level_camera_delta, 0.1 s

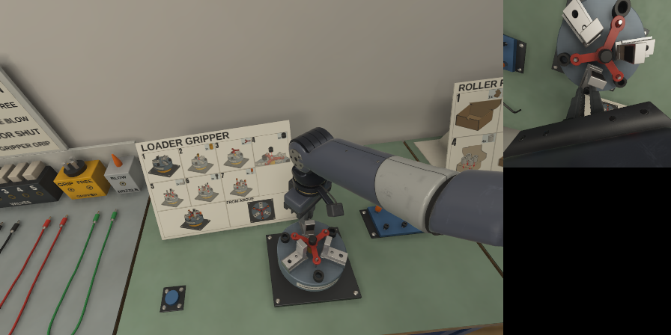R 81 550 343, 0 100 0, -74 0 -68, 12. Base. Camera 683, -7 72 69, 100 10 0

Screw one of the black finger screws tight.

R500500500500557500488 B500500500
